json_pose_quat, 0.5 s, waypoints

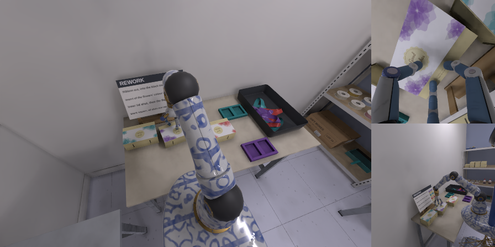R 554 36 87, -11 0 -99, 99 12 -11, 49, tips 0 -33 147, 28 16 147, -28 16 147. Base. Camera 13 129 775, 60 -18 -78, -29 -96 0
{"arm": {"position": [0.554, 0.036, 0.087], "rotation": [0.040, -0.661, -0.749, 0.035], "gripper": 0.049, "thumb": [0.000, -0.033, 0.147], "index": [0.028, 0.016, 0.147], "middle": [-0.028, 0.016, 0.147]}, "base": [0.000, 0.000, 0.000]}

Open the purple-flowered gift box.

{"arm": {"position": [0.486, 0.027, 0.083], "rotation": [0.040, -0.661, -0.749, 0.034], "gripper": 0.050, "index": [0.029, 0.017, 0.147], "middle": [-0.030, 0.016, 0.147]}}
